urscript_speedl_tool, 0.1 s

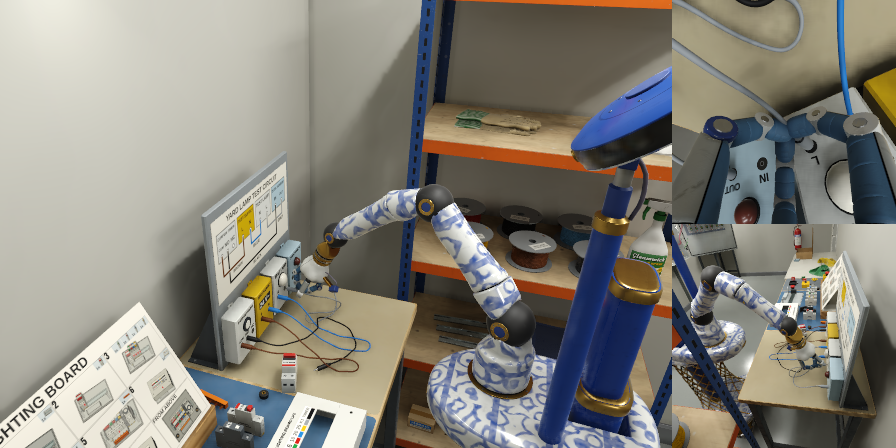R -95 943 1356, -42 89 15, -89 -38 -26, 0, tips 0 0 132, 9 6 131, -8 6 131. Base. Camera 1013, 1 46 89, 100 -1 0

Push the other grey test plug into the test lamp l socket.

speedl(in_tool([0.000, 0.000, 0.000, 0.00, 0.00, 0.00]), a=5)
rq_move(227)
set_thumb([0.000, 0.000, 0.000])
set_index([0.000, 0.000, 0.000])
set_middle([0.000, 0.000, 0.000])
set_base([0.000, 0.000, 0.00])
